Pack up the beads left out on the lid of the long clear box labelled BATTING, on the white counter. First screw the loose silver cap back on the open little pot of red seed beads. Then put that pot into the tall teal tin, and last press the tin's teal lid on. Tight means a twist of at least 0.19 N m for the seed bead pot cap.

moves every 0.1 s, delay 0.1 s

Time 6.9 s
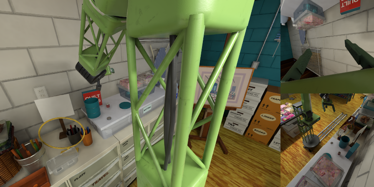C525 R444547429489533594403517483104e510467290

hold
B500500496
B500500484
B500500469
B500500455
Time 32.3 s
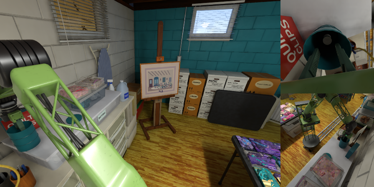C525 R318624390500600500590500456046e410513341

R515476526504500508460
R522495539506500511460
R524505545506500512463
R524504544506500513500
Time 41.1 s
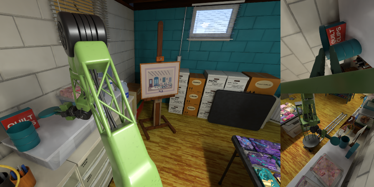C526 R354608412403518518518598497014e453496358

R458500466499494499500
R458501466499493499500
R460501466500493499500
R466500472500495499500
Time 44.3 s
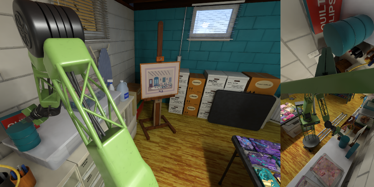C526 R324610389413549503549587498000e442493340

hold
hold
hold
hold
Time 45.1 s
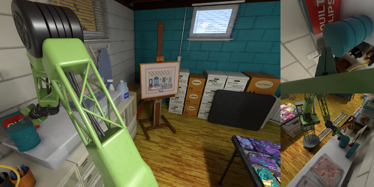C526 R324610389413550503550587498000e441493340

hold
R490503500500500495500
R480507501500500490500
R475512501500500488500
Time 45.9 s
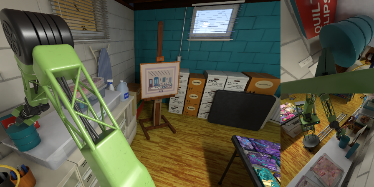C525 R314617389423564503564577498000e433498340

R501509500
R500513500
R500516500
R500515500
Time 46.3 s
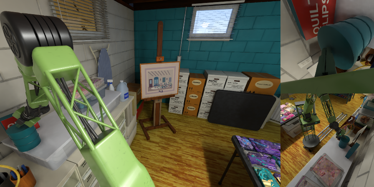C525 R313619390423563503563578498000e431499341

hold
hold
R500502500
R501490500
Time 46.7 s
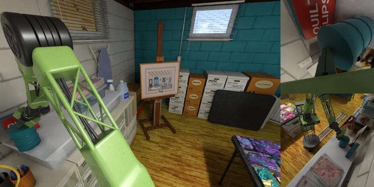C525 R313619390422563503563578498000e431499341

R505476500
R510465499500500500500
R520463499500500502500
R529466499500500503540
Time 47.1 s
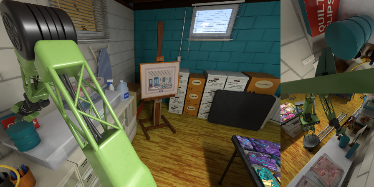C525 R317608390423563503563577497000e437494338

R536469498500499503540
R539472498500499503540
R539476498500500502540
R538478499500500502540
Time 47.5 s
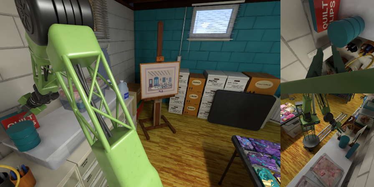C526 R333595389420560503560580498033e452485332

R532481498500500502540
R524487499500500502540
R513493499500500501536
hold
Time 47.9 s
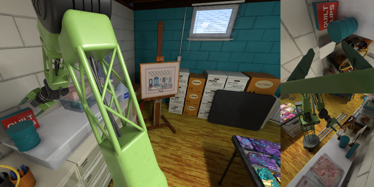C525 R345587388418557503557582498090e465479327

hold
hold
hold
hold
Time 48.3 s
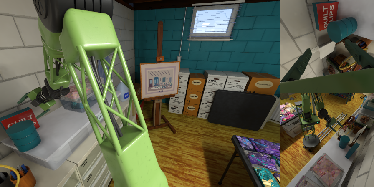C526 R346587388418557503557582498104e466479327

hold
R499501501
hold
hold
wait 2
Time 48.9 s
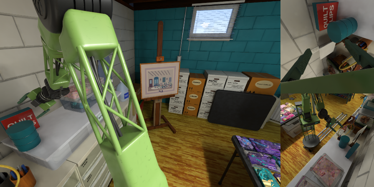C526 R345588389418557503557582498104e465479327

hold
hold
hold
hold
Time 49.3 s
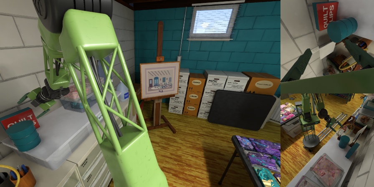C525 R345588389418557503557582498104e465479327

hold
hold
hold
hold
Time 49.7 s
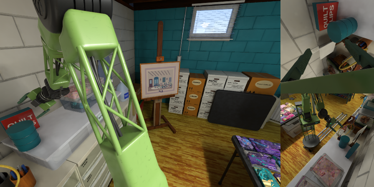C525 R345588389418557503557582498104e465479327

done
